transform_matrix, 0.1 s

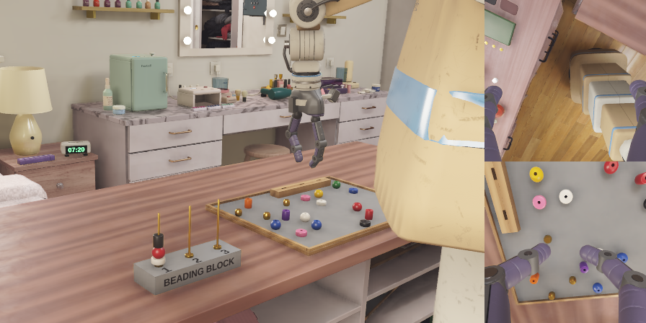R 338 -551 119, -4 -6 -100, -80 60 0, 29, tips 0 -23 146, 0 23 147. L 453 280 307, 0 0 -100, 0 -100 0, 126, tips 0 75 146, 0 -74 147. Base. Camera 55 604 410, 33 -91 -25, -93 -35 4
right matrix: -0.599 -0.799 -0.044 0.338 -0.797 0.601 -0.061 -0.551 0.075 -0.002 -0.997 0.119; gripper: 0.029; thumb: 0.000 -0.023 0.146; index: 0.000 0.023 0.147
left matrix: 1.000 0.000 -0.002 0.453 0.000 -1.000 0.001 0.280 -0.002 -0.001 -1.000 0.307; gripper: 0.126; thumb: 0.000 0.075 0.146; index: 0.000 -0.074 0.147
base: 0.000 0.000 0.000

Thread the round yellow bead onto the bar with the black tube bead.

right matrix: -0.697 -0.714 -0.059 0.332 -0.712 0.700 -0.059 -0.600 0.084 0.001 -0.996 0.101; thumb: 0.000 -0.024 0.146
left matrix: 1.000 0.000 -0.003 0.453 0.000 -1.000 0.001 0.280 -0.003 -0.001 -1.000 0.307
